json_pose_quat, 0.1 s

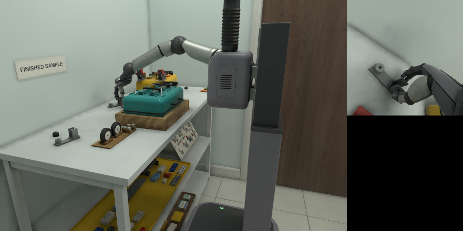R 687 -207 798, 0 0 -100, 90 -44 0, 37, tips 13 15 105, 20 64 105, 5 64 105, -9 34 55. Base. Camera -92 1019 1153, 33 -89 -31, -94 -34 -1
{"arm": {"position": [0.687, -0.207, 0.798], "rotation": [0.001, -0.850, -0.527, -0.001], "gripper": 0.037, "thumb": [0.013, 0.015, 0.105], "index": [0.020, 0.064, 0.105], "middle": [0.005, 0.064, 0.105], "ring": [-0.009, 0.034, 0.055]}, "base": [0.000, 0.000, 0.000]}

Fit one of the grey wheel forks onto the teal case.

{"arm": {"position": [0.687, -0.207, 0.785], "gripper": 0.028, "thumb": [0.013, 0.019, 0.105], "index": [0.020, 0.059, 0.105], "middle": [0.005, 0.060, 0.105]}}
